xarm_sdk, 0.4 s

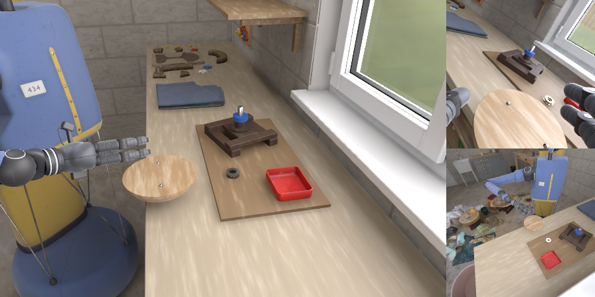R 579 -90 911, 20 95 -25, 92 -9 39, 118, tips 0 -76 177, 15 65 178, -15 65 178. Base. Camera 1194 -609 1362, -45 73 -51, 85 52 -1
arm.set_servo_cartesian([579.2, -89.9, 910.9, 122.2, -62.6, 138.9])
arm.set_gripper_position(661)
arm.move_thumb(0.0, -76.2, 177.0)
arm.move_index(15.2, 64.8, 178.1)
arm.move_middle(-15.2, 64.6, 178.2)
base.move(0.0, 0.0, 0.0)

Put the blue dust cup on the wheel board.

arm.set_servo_cartesian([594.8, -18.6, 934.7, 134.5, -49.6, 144.2])
arm.set_gripper_position(551)
arm.move_thumb(0.0, -61.7, 177.1)
arm.move_index(15.2, 58.5, 178.0)
arm.move_middle(-15.2, 58.1, 178.2)
